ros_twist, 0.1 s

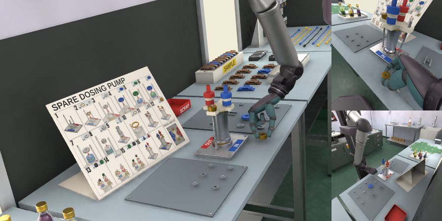R 371 -67 829, -18 44 -88, 93 38 0, 11, tips 15 29 124, 16 66 125, 7 45 63, -10 43 56, -22 42 51. Base. Camera -12 1119 1369, 50 -80 -32, -86 -49 -13

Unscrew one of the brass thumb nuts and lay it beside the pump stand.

twist: {linear: {x: 0.003, y: -0.001, z: -0.036}, angular: {x: 0.00, y: 0.00, z: 0.00}}
gripper: {position: 0.000}
thumb: {thumb_x: 0.000, thumb_y: 0.000, thumb_z: 0.000}
index: {index_x: 0.000, index_y: 0.000, index_z: 0.000}
middle: {middle_x: 0.000, middle_y: 0.000, middle_z: 0.000}
ring: {ring_x: 0.000, ring_y: 0.000, ring_z: 0.000}
little: {little_x: 0.000, little_y: 0.000, little_z: 0.000}
cmd_vel: {linear: {x: 0.000, y: 0.000}, angular: {z: 0.00}}
